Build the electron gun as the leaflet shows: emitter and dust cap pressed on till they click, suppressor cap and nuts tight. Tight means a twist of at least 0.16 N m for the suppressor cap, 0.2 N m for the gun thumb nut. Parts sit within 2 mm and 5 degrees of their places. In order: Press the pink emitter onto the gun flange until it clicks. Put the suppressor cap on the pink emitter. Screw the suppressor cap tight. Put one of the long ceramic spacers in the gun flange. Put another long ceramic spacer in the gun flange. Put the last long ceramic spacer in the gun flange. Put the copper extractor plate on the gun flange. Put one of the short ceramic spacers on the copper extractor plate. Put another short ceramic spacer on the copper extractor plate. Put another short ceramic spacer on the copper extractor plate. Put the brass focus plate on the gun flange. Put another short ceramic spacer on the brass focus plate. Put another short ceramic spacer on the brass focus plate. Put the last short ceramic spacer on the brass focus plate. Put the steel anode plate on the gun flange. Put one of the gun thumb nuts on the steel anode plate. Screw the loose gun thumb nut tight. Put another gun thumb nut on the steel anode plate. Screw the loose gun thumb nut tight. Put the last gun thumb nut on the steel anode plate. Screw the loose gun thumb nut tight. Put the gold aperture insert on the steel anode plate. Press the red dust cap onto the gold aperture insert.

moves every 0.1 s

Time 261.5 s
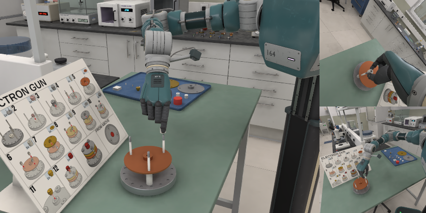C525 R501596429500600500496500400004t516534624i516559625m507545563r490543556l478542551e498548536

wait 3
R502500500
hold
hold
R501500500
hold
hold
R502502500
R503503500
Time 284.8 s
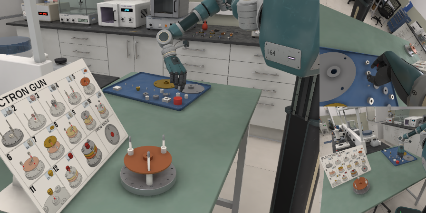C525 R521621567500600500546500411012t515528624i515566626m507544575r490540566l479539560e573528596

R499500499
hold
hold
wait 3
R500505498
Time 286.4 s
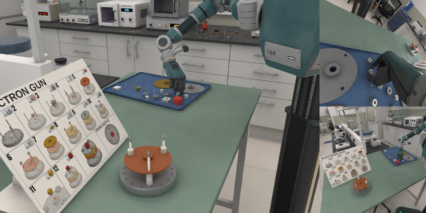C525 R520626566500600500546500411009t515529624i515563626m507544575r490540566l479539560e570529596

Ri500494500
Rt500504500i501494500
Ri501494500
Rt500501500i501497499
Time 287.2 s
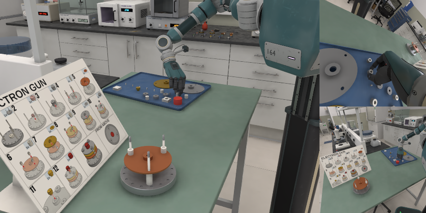C525 R520626566500600500546500411003t515533624i516558625m507544572r490540563l479539557e570529596

Rm500500497r500500497l501501497
Rm500500497
Rm500500497r500500497l500500498
Rm500500497r500500497l500500498
hold
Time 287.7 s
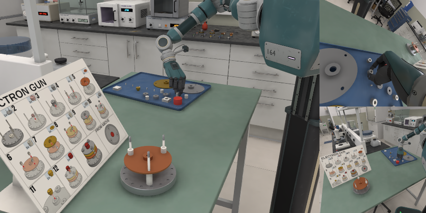C525 R520626566500600500546500411003t516533624i516558625m507544568r490540559l479540554e570529596

R501495499m500500497r500501498l500501498
R501486499
R501475499m500500497r500501498l500501498
R501463499e517498501
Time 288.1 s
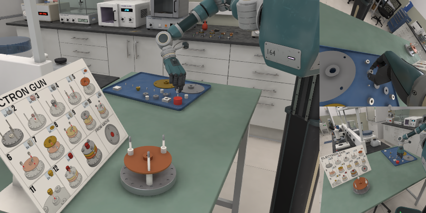C525 R520621566500600500546500411003t516533624i516558625m507544565r490541557l479541552e573527596

R500455496e517495500
R499452491m500501498r499502499l500501499e513493499
R497455481e506496499
R494462468e498499500
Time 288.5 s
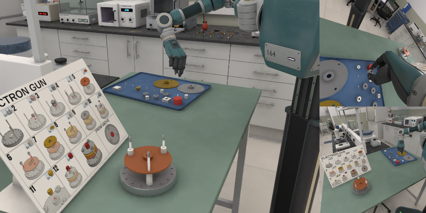C525 R520601563499600500546501411004t516533624i516558625m507545563r490542556l478542551e580525596

R492473457500502499500e491502501
R491484450499504499500
R491492447499505499500
R491497447499504500500
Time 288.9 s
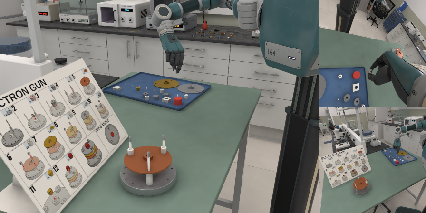C525 R516592543500600500542500409004t516533624i516558625m507545562r490543556l478542551e573526596

R492500447499503500500
R491500447500504500500
R491500447500504500500
R491500446499503501500
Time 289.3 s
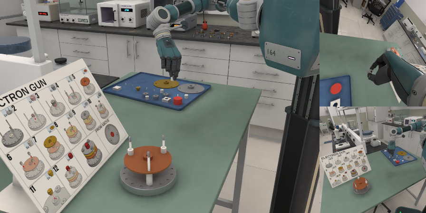C525 R512592520501600501537501407004t516533624i516558625m507545562r490543556l478542551e558529594

R492500446499503501500
R492500447499504500500
R492500447499504500500
R492499447499503501500
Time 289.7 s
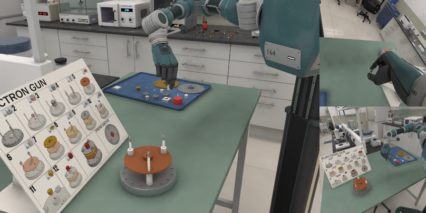C525 R507592497501600500532500405004t516533624i516558625m507545562r490543556l478542551e538535587

R492499448499503501500
R492499448499503500500
R493500448500503500500
R493500447500504501500e463506464
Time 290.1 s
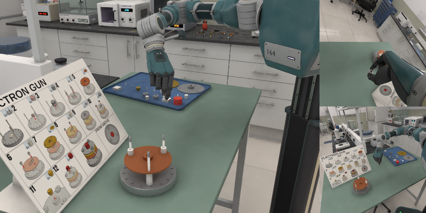C525 R503592474501600500528500404004t516533624i516558625m507545562r490543556l478542551e519541573

R493499447499504501500
R493499448499503500500
R493500449500503500500
R492499448500503501500
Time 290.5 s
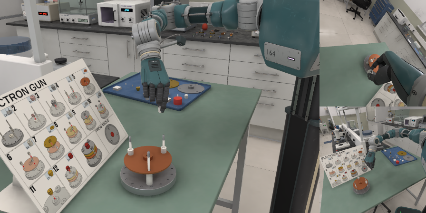C525 R499593451501600501523500403004t516533624i516558625m507545562r490543556l478542551e505543554

R492499448499503501500
R493500448499504500500
R493500449500504500500e485500452
R492500449500503501500e488498452
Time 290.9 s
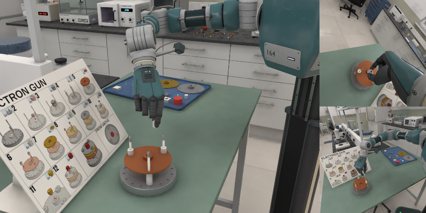C525 R495593428501600501517500402004t516533624i516558625m507545562r490543556l478542551e496545532

R492500452499503501500
R494503458499503501500
R496506470
R499510485500501501500
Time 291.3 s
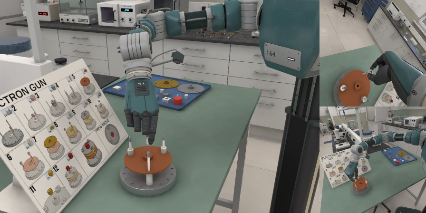C525 R492594410500600500514500401004t516533624i516558625m507545562r490543556l478542551e494545515

R500510495
hold
hold
hold
